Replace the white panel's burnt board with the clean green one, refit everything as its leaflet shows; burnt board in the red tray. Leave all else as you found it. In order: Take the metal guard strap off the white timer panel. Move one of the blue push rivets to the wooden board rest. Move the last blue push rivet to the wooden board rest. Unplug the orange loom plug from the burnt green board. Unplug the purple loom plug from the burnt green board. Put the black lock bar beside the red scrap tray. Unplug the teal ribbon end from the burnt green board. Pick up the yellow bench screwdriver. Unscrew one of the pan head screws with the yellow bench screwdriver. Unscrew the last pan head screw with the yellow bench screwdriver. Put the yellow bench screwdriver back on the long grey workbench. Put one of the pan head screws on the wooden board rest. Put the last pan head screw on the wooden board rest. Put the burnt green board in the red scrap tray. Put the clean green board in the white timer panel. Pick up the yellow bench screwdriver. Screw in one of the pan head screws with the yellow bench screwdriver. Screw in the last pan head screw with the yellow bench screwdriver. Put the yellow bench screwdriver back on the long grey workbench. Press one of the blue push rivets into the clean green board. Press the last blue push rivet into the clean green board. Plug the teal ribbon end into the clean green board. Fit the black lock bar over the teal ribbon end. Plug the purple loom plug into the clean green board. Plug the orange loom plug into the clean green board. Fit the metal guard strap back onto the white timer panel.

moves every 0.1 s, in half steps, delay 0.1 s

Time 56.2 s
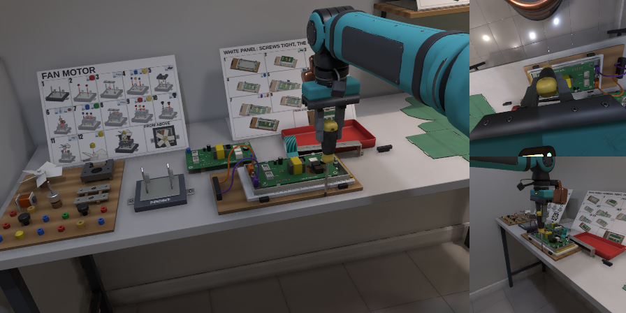C530 R545601438500600497402500482031

R495456485506548500500
R489432484506582500500
R482422489502608501500
R466432499501622502500
R450450508499624502500
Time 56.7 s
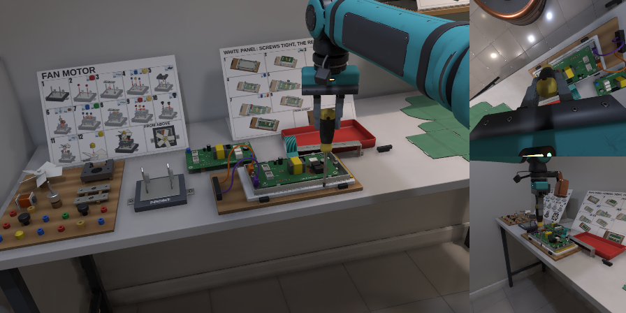C530 R543592437500600501403500523031

R435470513498622501500
R423484516498620501500
R416492519498620501500
R412496520501622502500
R413498522501622502500
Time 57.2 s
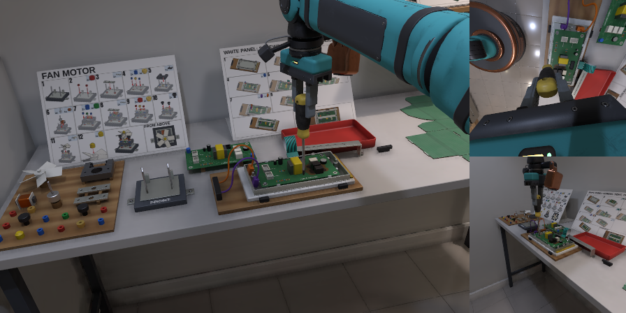C530 R529585440500600500459499591031

R416498519499618502500
R422498517499608502500
R447496511499574502500
R473498506501538502500
R494496500
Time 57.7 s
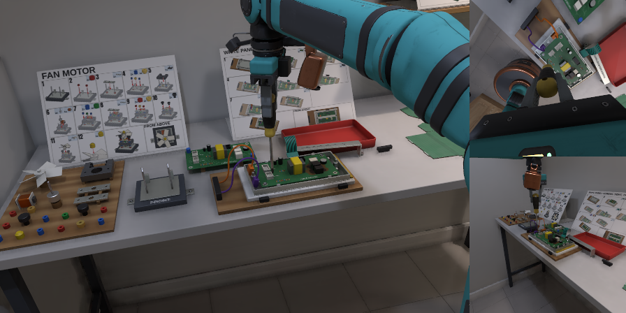C530 R512586444500600501538500592031

hold
hold
hold
R496506487501502502500
R489514478
